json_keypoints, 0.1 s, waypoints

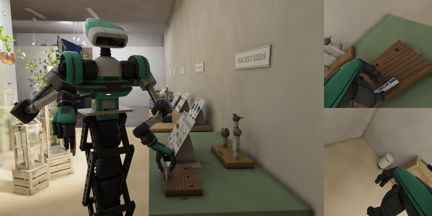R 455 -323 1066, -1 -1 -100, 96 -30 0, 57, tips 15 11 125, 24 83 126, 6 83 125, -10 40 66, -21 39 59. L 465 104 871, 3 6 -100, -53 -84 -7, 22, tips 15 -28 125, 24 -65 126, 6 -65 125, -10 -40 66, -21 -39 60. Base. Camera 1354 -527 1309, -82 56 -13, 56 83 0
{"right": {"points": [456.1, -321.8, 1185.7, 418.1, -311.5, 1065.8, 492.1, -334.4, 1065.5], "thumb": [14.7, 10.6, 124.5], "index": [24.0, 83.2, 125.7], "middle": [5.8, 83.0, 125.0], "ring": [-9.9, 40.3, 66.1], "little": [-21.4, 39.1, 59.3]}, "left": {"points": [461.3, 96.0, 990.8, 453.8, 85.8, 869.6, 476.3, 121.4, 872.5], "thumb": [15.0, -28.0, 124.5], "index": [23.8, -65.1, 125.7], "middle": [6.1, -65.3, 125.4], "ring": [-9.9, -40.2, 66.4], "little": [-21.0, -39.0, 59.8]}, "base": [0.0, 0.0, 0.000]}

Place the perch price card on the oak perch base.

{"right": {"points": [455.8, -321.5, 1185.8, 418.0, -311.0, 1065.9, 492.1, -333.9, 1065.7], "thumb": [14.8, 10.7, 124.5], "index": [24.0, 84.2, 125.6], "middle": [5.8, 83.1, 125.0], "ring": [-10.0, 40.8, 65.3], "little": [-21.3, 39.2, 58.8]}, "left": {"points": [461.2, 96.1, 974.8, 456.8, 90.6, 854.0, 473.3, 116.6, 856.1], "thumb": [15.5, -34.0, 123.1], "index": [23.3, -61.6, 124.7], "middle": [6.1, -63.4, 124.4], "ring": [-9.9, -40.2, 64.4], "little": [-20.8, -39.0, 58.8]}, "base": [-0.1, 0.0, -0.001]}
